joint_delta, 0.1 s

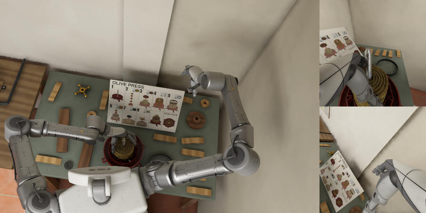R joints 31 142 -42 106 -35 45 163, 442 -510 518, 0 0 -100, 100 0 0, 104, tips 9 -10 133, 25 112 135, 7 113 135, -11 113 131. L joints 78 27 -92 120 81 -28 35, 337 -169 158, -55 -10 -83, -16 99 -1, 104, tips 9 10 132, 25 -112 134, 7 -115 134, -11 -113 131. Torso joints 762. Base. Camera -152 -20 1769, 37 -23 -90, -31 -94 11

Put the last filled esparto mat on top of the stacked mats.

R499500501500500500500500t500500500 L499501500501496499503489t497485503i499511503m500506501r500504501
